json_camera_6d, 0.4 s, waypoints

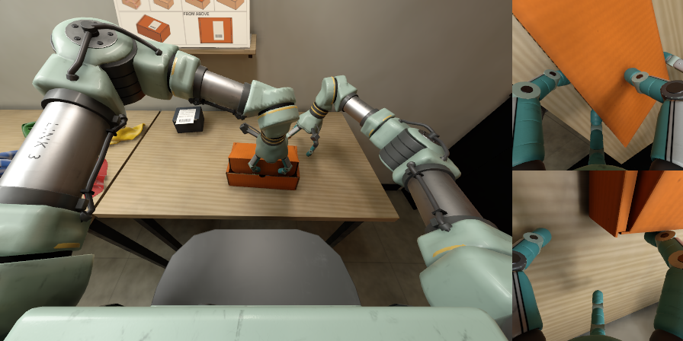R 160 -113 710, -34 58 74, -79 -60 10, 126, tips 0 -71 147, 62 35 146, -61 35 147. L 44 -24 551, 2 39 92, 8 -92 39, 71, tips 0 46 146, 36 -23 147, -35 -23 146. Base. Head 0 50. Camera 520, 0 -64 -77
{"right": {"position": [0.160, -0.113, 0.710], "rotation": [-0.501, 0.554, -0.665, -0.795, -0.599, 0.100], "gripper": 0.126, "thumb": [0.000, -0.071, 0.147], "index": [0.062, 0.035, 0.146], "middle": [-0.061, 0.035, 0.147]}, "left": {"position": [0.044, -0.024, 0.551], "rotation": [-0.996, -0.067, 0.052, 0.082, -0.916, 0.392], "gripper": 0.071, "thumb": [0.000, 0.046, 0.146], "index": [0.036, -0.023, 0.147], "middle": [-0.035, -0.023, 0.146]}, "base": [0.000, 0.000, 0.000], "head": [0.000, 0.873]}

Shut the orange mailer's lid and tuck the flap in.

{"right": {"position": [0.160, -0.113, 0.710], "rotation": [-0.500, 0.556, -0.664, -0.795, -0.598, 0.099], "gripper": 0.126, "thumb": [0.000, -0.071, 0.147], "index": [0.062, 0.035, 0.146], "middle": [-0.061, 0.036, 0.147]}, "left": {"position": [0.044, -0.017, 0.553], "rotation": [-0.996, -0.067, 0.054, 0.083, -0.915, 0.396], "gripper": 0.056, "thumb": [0.000, 0.042, 0.146], "index": [0.036, -0.021, 0.147], "middle": [-0.035, -0.020, 0.147]}, "base": [0.000, 0.001, 0.000], "head": [-0.003, 0.873]}
